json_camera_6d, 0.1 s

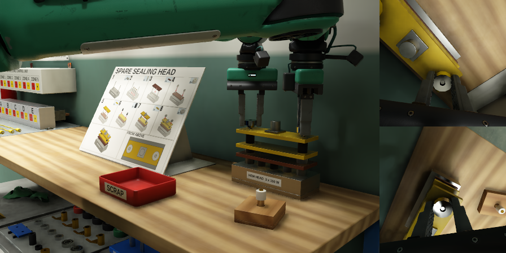R 236 3 792, 0 99 16, -13 16 -98, 29. L 141 -13 887, 0 98 17, -99 -2 11, 27. Base. Camera 278, -1 -99 -17
{"right": {"position": [0.236, 0.003, 0.792], "rotation": [0.991, 0.022, -0.129, -0.131, 0.162, -0.978], "gripper": 0.029}, "left": {"position": [0.141, -0.013, 0.887], "rotation": [-0.113, 0.174, -0.978, -0.994, -0.017, 0.111], "gripper": 0.027}, "base": [0.000, 0.000, 0.000]}

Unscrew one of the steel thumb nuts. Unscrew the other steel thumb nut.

{"right": {"position": [0.236, 0.003, 0.791], "rotation": [0.967, 0.043, -0.251, -0.255, 0.158, -0.954], "gripper": 0.044}, "left": {"position": [0.141, -0.013, 0.888], "rotation": [-0.228, 0.173, -0.958, -0.974, -0.028, 0.226], "gripper": 0.038}, "base": [0.000, 0.000, 0.000]}
